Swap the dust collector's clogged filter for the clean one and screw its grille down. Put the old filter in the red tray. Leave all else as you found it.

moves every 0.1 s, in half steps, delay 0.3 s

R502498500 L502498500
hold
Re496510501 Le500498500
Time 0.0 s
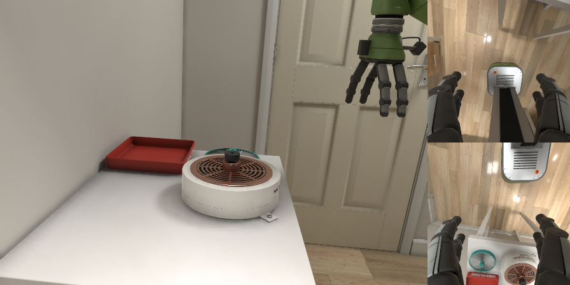C517 R587532436500600500510500401126t518426647i518574647m482574647r482426647e659494425 L594534346500600500490500599126t518574647i518426647m482426647r482574647e667487327

R502500499 L502500499
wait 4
B505498499
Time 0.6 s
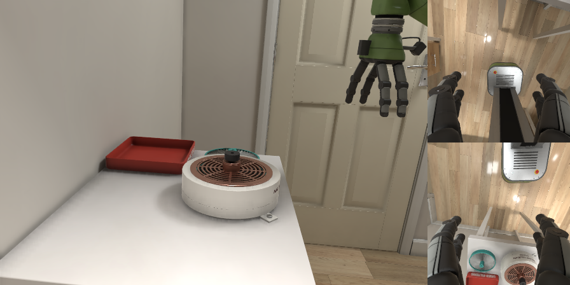C517 R587532436500600500510500401126t518426647i518574647m482574647r482426647e659496425 L594534346500600500490500599126t518574647i518426647m482426647r482574647e668486327

B513494498
B525489496
B535484495
B544479494
B551476493
B556474492
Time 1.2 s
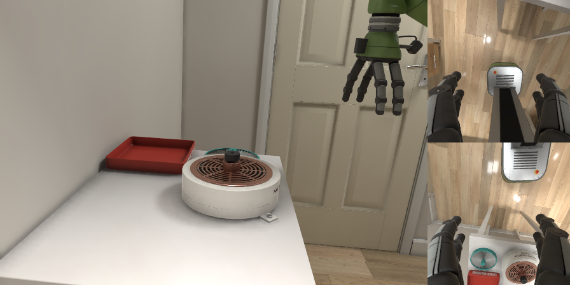C517 R584531438499600500510500400126t518426647i518574647m482574647r482426647e654496427 L591534347499600500490500600126t518574647i518426647m482426647r482574647e662486329

B559473491
B559473491
B557473491
B553475492
B548477493
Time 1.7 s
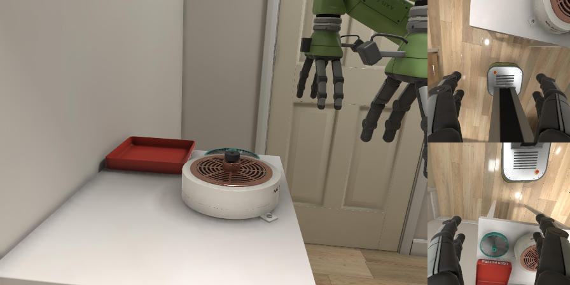C517 R557532451500600500507500400126t518426647i518574647m482574647r482426647e628496437 L561534360500600500493500600126t518574647i518426647m482426647r482574647e634486339

B542481494
B533485495
B522490497
B511495498
hold
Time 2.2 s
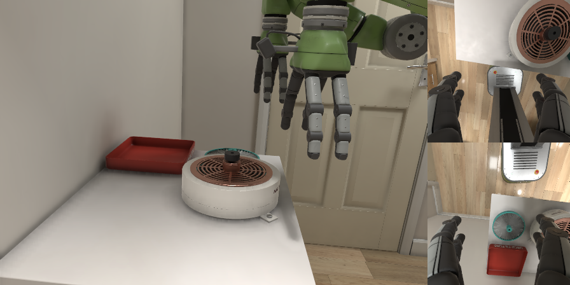C517 R531532464500600500504500400126t518426647i518574647m482574647r482426647e603496448 L533534374501600500496500600126t518574647i518426647m482426647r482574647e606486350

hold
hold
hold
hold
hold
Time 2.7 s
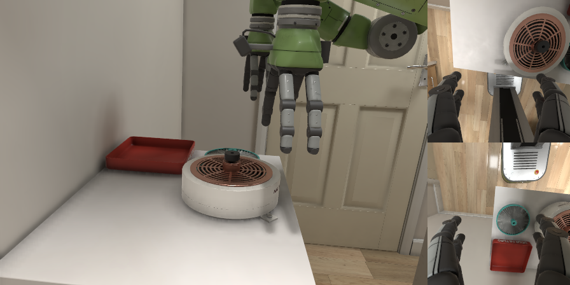C517 R527532467500600500504500400126t518426647i518574647m482574647r482426647e597496451 L528534376500600500496500600126t518574647i518426647m482426647r482574647e600486353

hold
hold
hold
Rt500504500i500496500m500496500r500504500 L492502515500514500500t500496500i500504500m500504500r500496500
Rt500509500i500491500m500491500r500509500 L475508535500530500500t500490500i500510500m500510500r500490500
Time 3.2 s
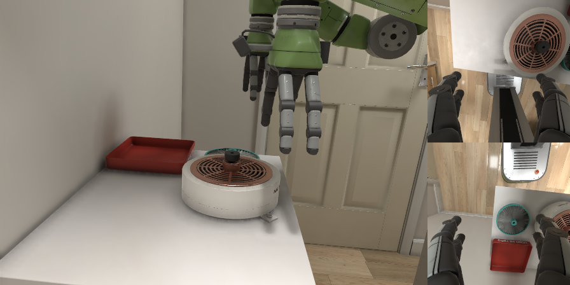C517 R526532467500600500504500400126t518426647i518574647m482574647r482426647e597496451 L527534377500600500496500600126t518574647i518426647m482426647r482574647e599486353

Rt500512500i500489500m500489500r500511500 L457516559500550500500t500488500i500512500m500512500r500488500
Rt500510500i500489500m500489500r500511500 L445520575500564500500t500490500i500511500m500511500r500489500
Rt500507500i500489500m500489500r500511500 L440520584502572500500t500493500i500511500m500511500r500489500
Rt500505500i500489500m500489500r500511500 L443518583502570500500t500495500i500511500m500511500r500489500
Rt500505500i500489500m500489500r500511500 L455516567501558502500t500495500i500511500m500511500r500489500
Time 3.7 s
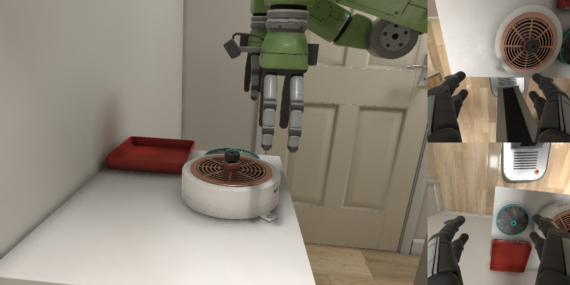C517 R526532467500600500504500400114t518435647i518565647m482565647r482435647e597496451 L523536383501600499515501599113t518565647i518435647m482435647r482565647e593486356

Rt500506500i500489500m500489500r500511500 L467510550501544502500t500494500i500511500m500511500r500489500
Rt500507500i500489500m500489500r500511500 L484506525503524503500t500493500i500511500m500511500r500489500
Rt500508500i500489500m500489500r500511500 L496500509t500492500i500511500m500511500r500489500
Rt500509500i500489500m500489500r500511500 Lt500491500i500512500m500512500r500488500
Rt500509500i500488500m500488500r500512500 Lt500491500i500512500m500512500r500488500
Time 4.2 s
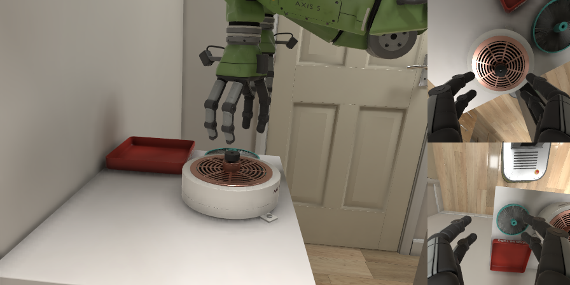C517 R526532467500600500504500400087t518445647i518549647m482549647r482451647e597496451 L510541401501600499564500577087t518554647i518452647m482452647r482548647e577484366

Rt500509500i500488500m500488500r500512500 L502498499500500500500t500491500i500512500m500512500r500488500
Rt500509500i500487500m500487500r500513500 Lt500491500i500512500m500512500r500488500
Rt500512500i500494500m500494500r500506500 Lt500488500i500506500m500506500r500494500
R502498499t500512499i500495499m500495499r500505499 Lt500488500i500505500m500505500r500495500
Li500501500m500501500r500499500
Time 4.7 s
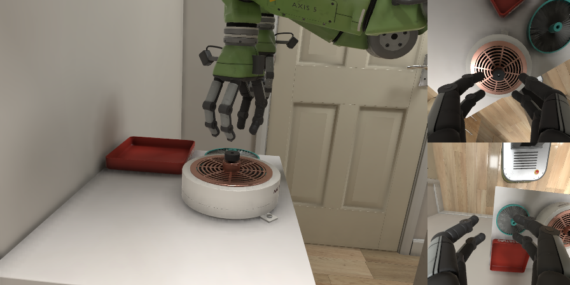C517 R526532467500600500504500400057t518459647i518532647m482532647r482468647e597496451 L509541403500600500567500575056t518541647i518469647m482469647r482531647e577484366

Rt500503499i500492498m500492498r500508498 Lt500497499i500508498m500508498r500492498
Rt500501500i500499500m500499500r500501500 Lt500497500i500501500m500501500r500499500
Ri500499500m500499500r500501500 L500500498t500496499i500504499m500504499r500496499
Rt500506499i500495499m500495499r500505499 L500508498500510500500t500498500i500501501m500501501r500500501
Rt500504501i500502501m500502501r500498501 L500522500500530500500t500495500i500501500m500501500r500499500
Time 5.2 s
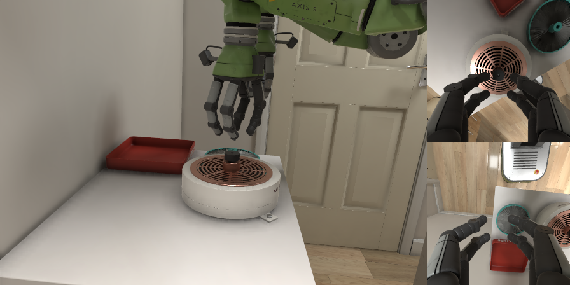C517 R526532467500600500504500400033t518473646i518523646m482523646r482477646e597496451 L509541403500600500567500575034t518527647i518477647m482477647r482523647e577484366

Rt500503499i500496499m500496499r500504499 L500534500500542500500t500496499i500505499m500505499r500495499
Rt500500501i500504501m500504501r500496501 L500542500500544500500t500499500i500499500m500499500r500499500
L500542498500534500500t500499500i500502500m500502500r500497500
L502540499502518500500i500498501m500498501r500502501
L502530499
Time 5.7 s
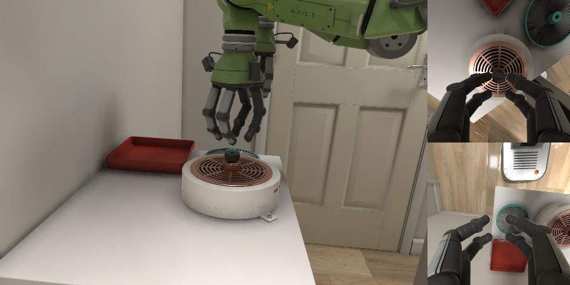C517 R526532467500600500504500400027t518477646i518520646m482520646r482480646e597496451 L509545403500600500578500562024t518521646i518481646m482481646r482519646e576485366

hold
L502502500500500502500i500499500m500499500
hold
hold
L502498499500498500500t500496500i500505500m500505500r500494500
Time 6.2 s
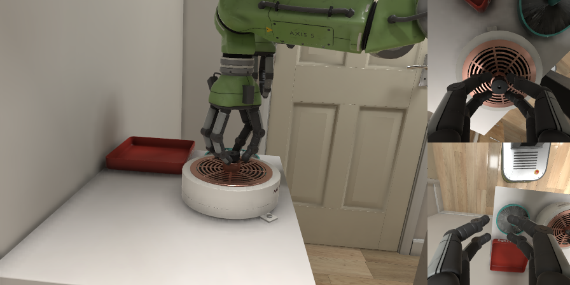C517 R526532467500600500504500400030t518477647i518523647m482523647r482477647e597496451 L508553403501600500587499549024t518520646i518481647m482481647r482519647e576488366

L502498499500494500500
L502498500500494500500t500496501i500505500m500505500r500494500
L502498500500494500500t500496501i500506500m500506500r500494500
L502498499500494500500t500495500i500505500m500505500r500494500
L502498499500486500500t500494500i500506500m500506500r500494500
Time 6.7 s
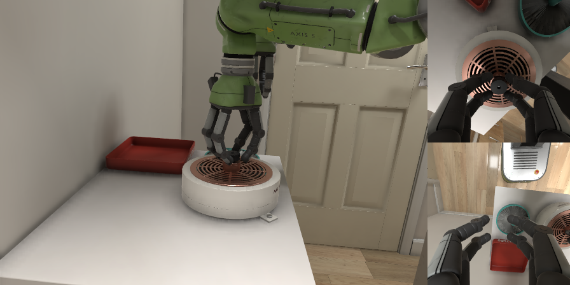C517 R526532467500600500504500400030t518477647i518523647m482523647r482477647e597496451 L509553403500600500586500550018t518517646i518483647m482483647r482516647e576488366

L502498499500450500500t500494500i500506500m500506500r500498500
L500498498500410500500t500500499i500501499m500506499r500500499
L500498498500388500500t500498499i500502499r500497499
L502498499500382502500t500492496i500510495m500510495r500488495
L502498500500382502500t500485494i500519491m500518491r500480491
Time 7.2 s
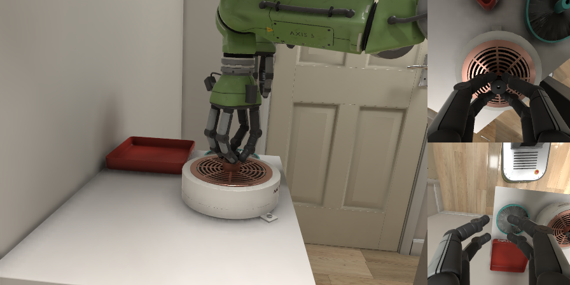C517 R526532467500600500504500400030t518477647i518523647m482523647r482477647e597496451 L509553403500600500577500564005t518511647i518489647m482489647r482510647e576489366

L502498500500380500500t500482492i500524488m500523487r500475487
L500496498500380500500
L500496498500382500500t499486493m500522488
L500496498500382502500t499486493
L500496500500382502500
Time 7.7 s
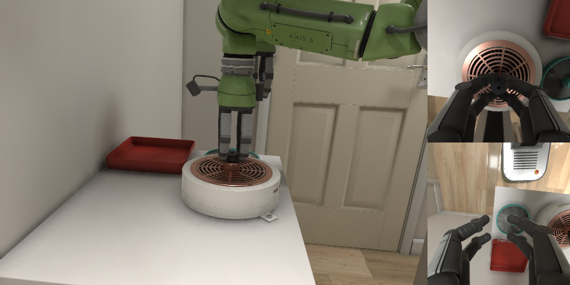C517 R526532467500600500504500400030t518477647i518523647m482523647r482477647e597496451 L509553403501600500486500599000t519507646i518492646m482493646r482507646e576492366

L500496500500380500500
L500496500500380500500
L500496498500382500500
L500496498500382500500
L500496498500382500500
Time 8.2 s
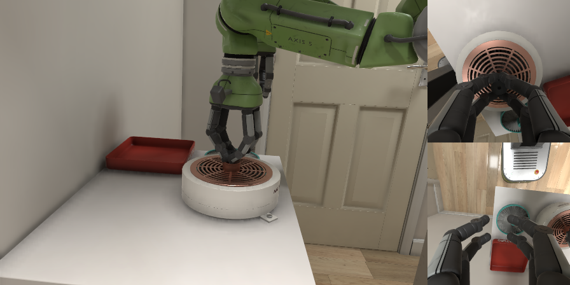C517 R526532467500600500504500400030t518477647i518523647m482523647r482477647e597496451 L509553403500600500407500537000t520506645i518494646m482493646r482506646e576496366

L500496498498380500500
L500496498498380500500
L500496498500382500500
L501496496500382500500
L501496496500382500500
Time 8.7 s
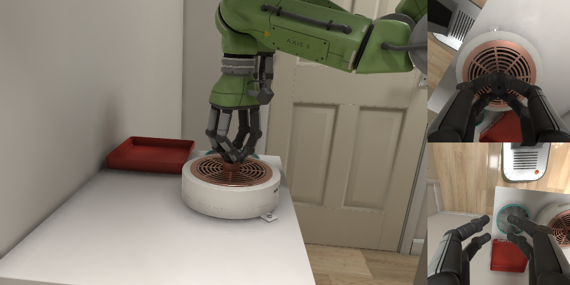C517 R526532467500600500504500400030t518477647i518523647m482523647r482477647e597496451 L509553403500600500421500438000t520506645i518494646m482493646r482506646e576499367

L502496499500380500500
L502496499500380500500
L503496497500382500500
L503496497500382500500
L502496499500382500500
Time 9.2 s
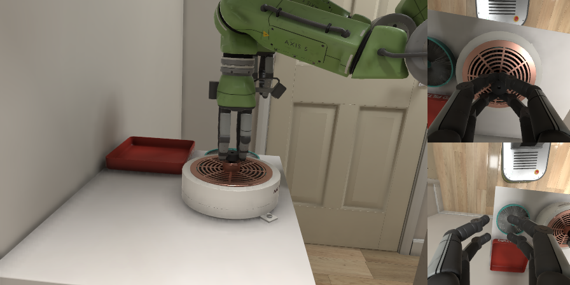C517 R526532467500600500504500400030t518477647i518523647m482523647r482477647e597496451 L508553403500600500514500401000t520505645i518494646m482493646r482506646e576502367

L502496499500380500500
L502496499500380500500
L504496499500388500500
L504496499500428500500
hold
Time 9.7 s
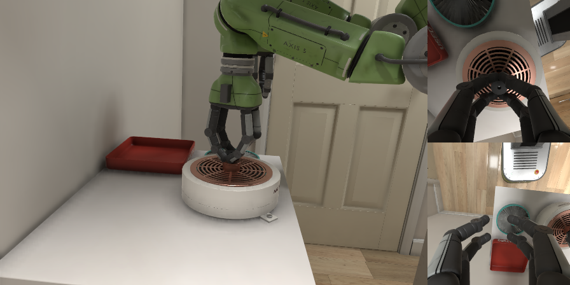C517 R526532467500600500504500400030t518477647i518523647m482523647r482477647e597496451 L508553403500600500593500462000t520505645i518494646m482493646r482506646e575504367

hold
hold
L502496499500502500500t499489494i500518490m500519490r500481489
L502496499500504500500t499499498i500506496m500507496r500493496
L502496499500506500500t499510501i500492500m500492500r500508500
L502496499500514500500t499514502i500487501m500487501r500513501
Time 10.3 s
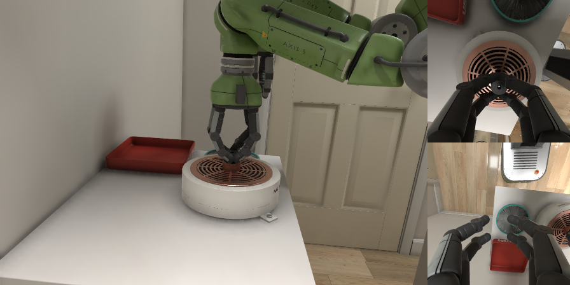C517 R526532467500600500504500400030t518477647i518523647m482523647r482477647e597496451 L508553403500600500599500514000t520505645i518494646m482493646r482506646e575505367

L502496499500550500500t498514502i500486502m500487501r500514501
L502498499500588500500i500489501r500512500
L502500499500612500500t500502500i500496500m500497500r500504500
L502500499502616500500i500500499r500499500
L502500499500616500500i500502500m500501500r500498500
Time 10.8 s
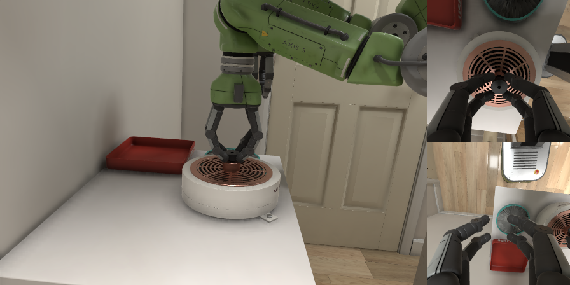C517 R526532467500600500504500400030t518477647i518523647m482523647r482477647e597496451 L508553403500600500600500499019t519518647i518483646m482483647r482517647e575505367

L502500499500616500500t500499500
L500498500500618500500
L502498499500618500500
L502498499500618500500
L502498499500616500500
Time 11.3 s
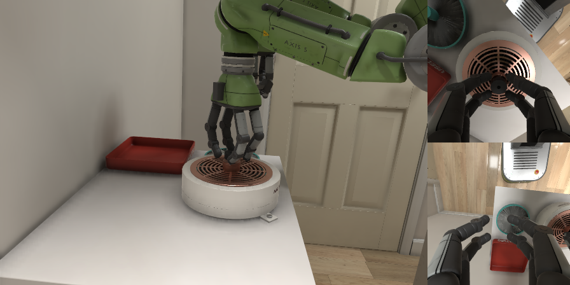C517 R526532467500600500504500400030t518477647i518523647m482523647r482477647e597496451 L508553403500600500553500415024t519520647i518480647m482480647r482520647e575503367

L502500499500616500500
L500498500500616500500
L502498499500616500500
L502498499500616500500
L502500499500616500500
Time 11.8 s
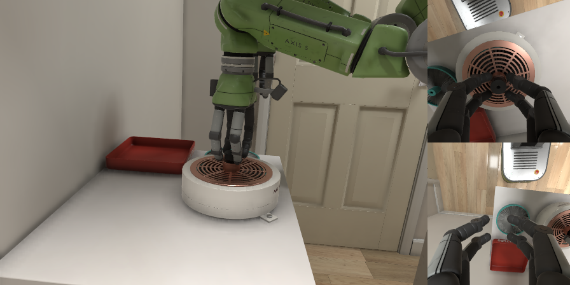C517 R526532467500600500504500400030t518477647i518523647m482523647r482477647e597496451 L508553403500600500454500411023t519520647i518480647m482480647r482520647e576501367

L502500500500618500500
L502498499500618500500
L502498499502616500500
L502498499502616500500
L502500499500616500500
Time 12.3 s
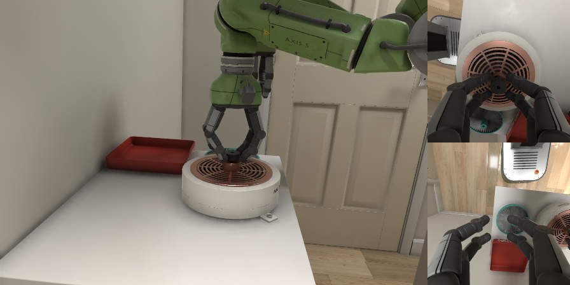C517 R526532467500600500504500400030t518477647i518523647m482523647r482477647e597496451 L508553403500600500400500493023t519520647i518481647m482480647r482520647e576499367

L500498498500618502500
L502498499500618500500
L502498499500616500500
L502498500500616500500
L502500500502616500500
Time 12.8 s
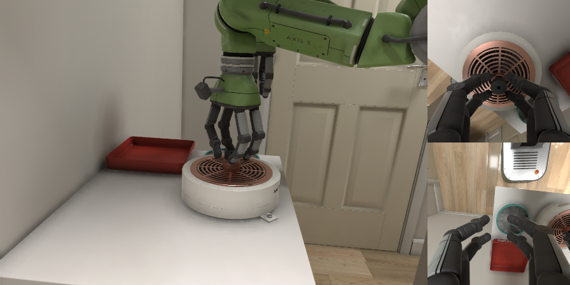C517 R526532467500600500504500400030t518477647i518523647m482523647r482477647e597496451 L508553403500600500443500582023t519520647i518481647m482480647r482520647e576496366

L502500499502616500500
L500498498500616500500
L500498498500610500500
L502498499500572500500
hold
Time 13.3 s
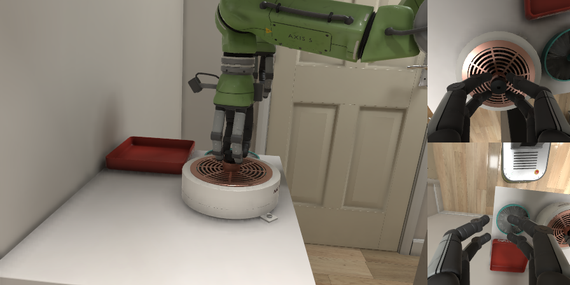C517 R526532467500600500504500400030t518477647i518523647m482523647r482477647e597496451 L509553403500600500541500591023t519520647i518481647m482480647r482520647e576493366

hold
hold
hold
hold
L502498499
hold
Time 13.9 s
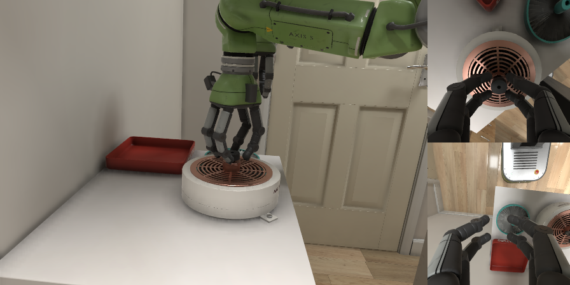C517 R526532467500600500504500400030t518477647i518523647m482523647r482477647e597496451 L508553403500600500581500559023t519520647i518481647m482480647r482520647e576491366

hold
L502500499500498500500t500497500i500503500m500503500r500497500
L502500499500496500500t500494500i500505500m500505500r500495500
L502500499500494500500i500505500m500505500r500495500
L500500500t500494500i500505500m500505500r500495500
L500500500500494500500t500494500i500505500m500505500r500495500
L502500499500488500500t500494500i500505500m500505500r500495500
L502500499500452500500i500505500m500506500r500495500
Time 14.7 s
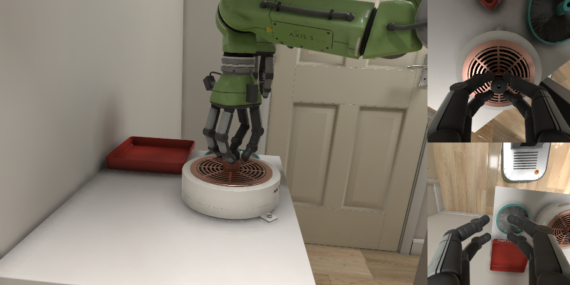C517 R526532467500600500504500400030t518477647i518523647m482523647r482477647e597496451 L509553403500600500579500561013t519514647i518485647m482485647r482516647e576491366

L502500499500412500500t500500499i500506500m500506500r500494500
L500498498500388502500i500506500m500501500r500494500
L502498499500384502500i500506499r500493499
L502500499500384500500t500492497i500507496m500509496r500492496
L502500499500384500500t500487495i500514492m500518492r500486492
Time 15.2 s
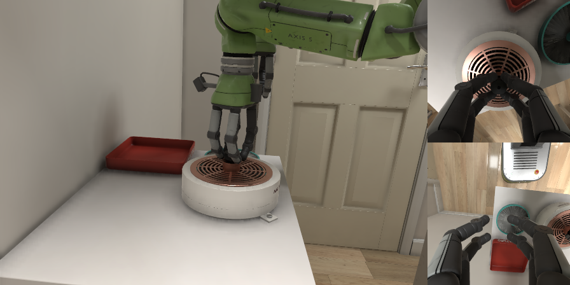C517 R526532467500600500504500400030t518477647i518523647m482523647r482477647e597496451 L508553403500600500537500593004t519512647i518491648m482489648r482510648e576493366

L502500499500382500500t500483493i500520489m500524488r500480489
L502498499500384500500m500521489
L500496498500384500500t499489494
L500496500500384502500t499490495r500481490
L500496500500382502500
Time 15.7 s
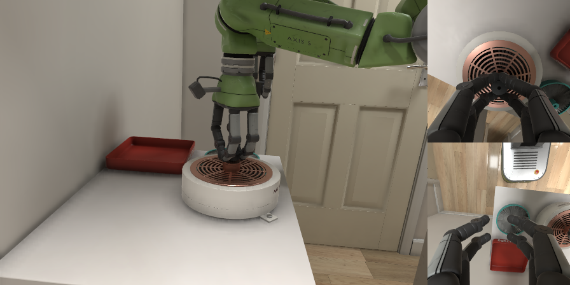C517 R526532467500600500504500400030t518477647i518523647m482523647r482477647e597496451 L509553403500600500448500586000t520505645i518494646m482493646r482508646e576496366

L500496498500384500500
L500496498500384500500
L499496498500382500500
L500496498500382500500
L500496498500384500500
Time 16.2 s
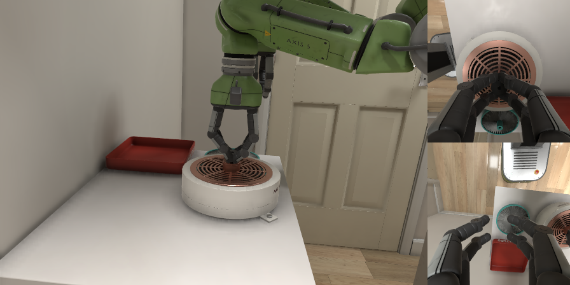C517 R526532467500600500504500400030t518477647i518523647m482523647r482477647e597496451 L509553403500600500400500501000t520504645i518495646m482494646r482508646e576499366

L500496498498384500500
L501496496498384500500
L501496496500384500500
L501496496500384502500
L501496496500382500500
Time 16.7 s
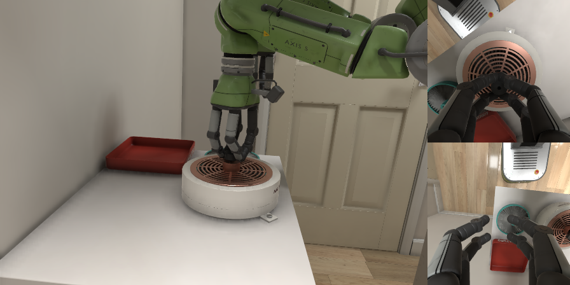C517 R526532467500600500504500400030t518477647i518523647m482523647r482477647e597496451 L509553403501600500448500415000t520504645i518495646m482494646r482507646e576502367

L501496496500382500500
L501496496500384500500
L503496497500384500500
L503496497500384500500
L503496497500384500500
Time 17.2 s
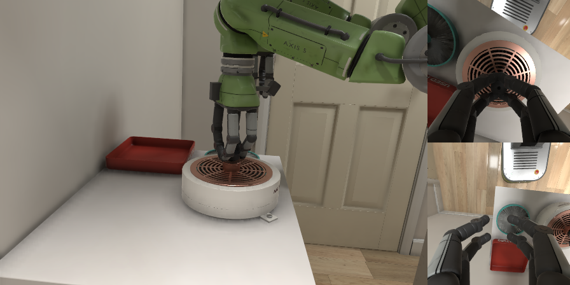C517 R526532467500600500504500400030t518477647i518523647m482523647r482477647e597496451 L508553403500600500555500416000t520503645i518495646m482494645r482507646e575504367

L503496497500384500500
L502496499500390500500
L502496499500428500500
L502496499500470500500
hold
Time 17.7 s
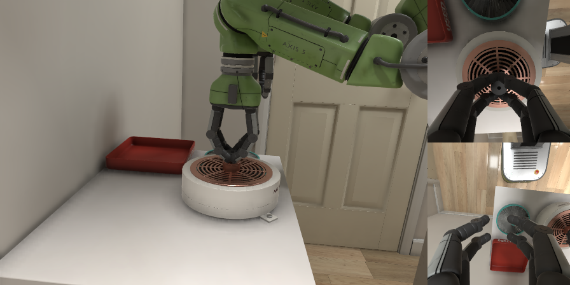C517 R526532467500600500504500400030t518477647i518523647m482523647r482477647e597496451 L508553403500600500600500492000t520503645i518495646m482494645r482507646e575506367

hold
L502496499500504500500m500517491r500482491
Lt499497497i500510494m500510494r500489494
L502496499500506500500t499508501i500496499m500497499r500502499
L502496499500514502500t499515502i500487501m500487501r500512501
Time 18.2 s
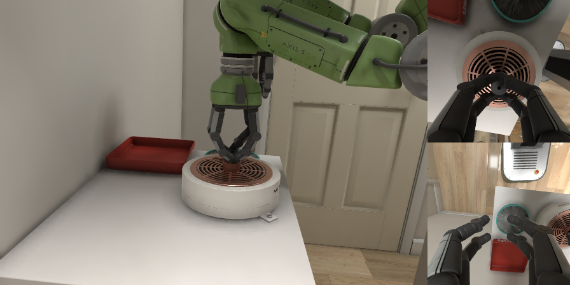C517 R526532467500600500504500400030t518477647i518523647m482523647r482477647e597496451 L508553403500600500599500514000t520503645i518495646m482494645r482507646e575506367

L504496499500550502500t499515502i500486501m500486501r500512501
L502496499500588500500t498514502i500486502m500486502r500512501
L502498499500610498500t499505501i500493501m500494501
L500500498500616500500t499500500i500499500m500499500r500502500
L500500498500618500500t500498500m500501500r500499500
